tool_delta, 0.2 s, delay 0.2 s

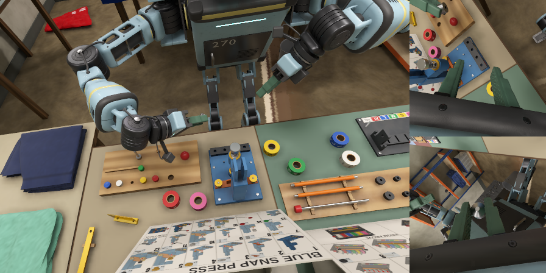R -61 539 399, 74 47 48, -61 76 21, 21. L 130 474 444, -57 82 -6, 57 45 69, 42. Base. Camera 734, -8 84 53, 100 9 0

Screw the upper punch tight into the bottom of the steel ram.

R478482507502489519491 L536454547503520562500
